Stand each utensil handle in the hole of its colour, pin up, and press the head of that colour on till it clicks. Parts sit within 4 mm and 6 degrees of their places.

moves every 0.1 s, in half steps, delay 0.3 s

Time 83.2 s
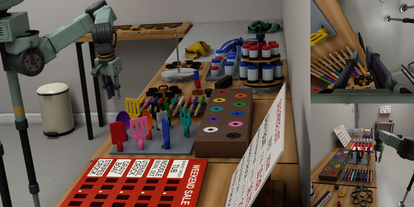C518 R453634711505597524416491554020e437569785

R537524535503476490500
R521512518501486492500
hold
hold
R500500498
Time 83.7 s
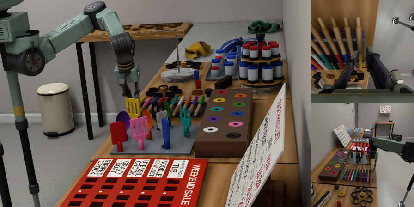C518 R467643725506595531403499522020e434571790

hold
R500504498
R500510498
R500520498
R500530498500502500500
R500532498
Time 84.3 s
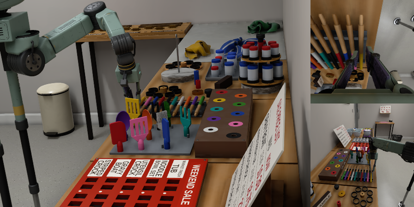C518 R468644725507595532402500522020e435571790

R500526500500502500480
R502514500
R506506500
R506500498
hold
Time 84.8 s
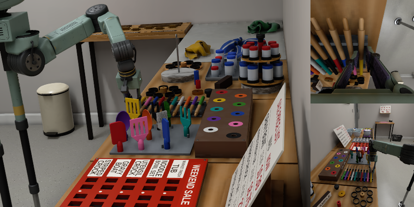C518 R468651725508595532403500523017e436574790

hold
R502498500
R502486500
R504470500500496496500
R518452497494484480500
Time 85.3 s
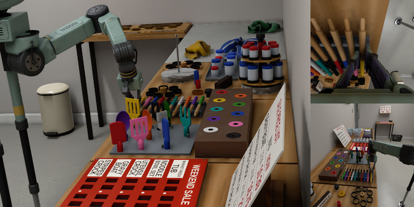C518 R469651724508595532403500523013e436574789

R535440491487472467500
R557436486481466455500e481492517
R573442482476462452500e492518521
R581448482472460450500e497522514
R585450482468460452500e497510508
